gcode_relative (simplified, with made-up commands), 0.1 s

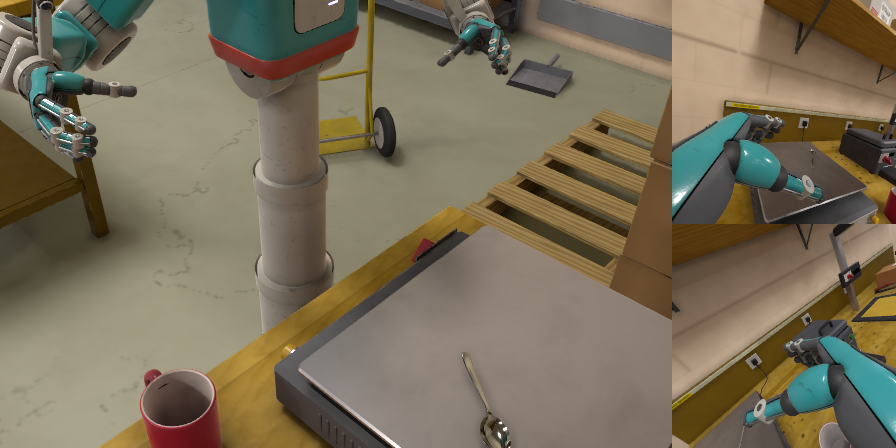R 179 -366 399, 85 52 -11, 52 -85 0, 63, tips 10 -8 81, 14 69 82, 3 70 83, -8 70 80, -19 69 68. L 231 107 308, 18 -94 -28, -94 -8 -34, 63, tips 10 8 81, 14 -69 82, 3 -70 83, -8 -70 80, -19 -69 68. Camera 712 -627 708, -55 57 -61, 71 70 0

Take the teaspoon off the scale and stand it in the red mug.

T1 G91 G1 X0.6 Y-0.1 Z-0.3
T1 M100 (middle) 0.0 -1.0 0.0
T2 G91 G1 X0.5 Y0.0 Z-0.3
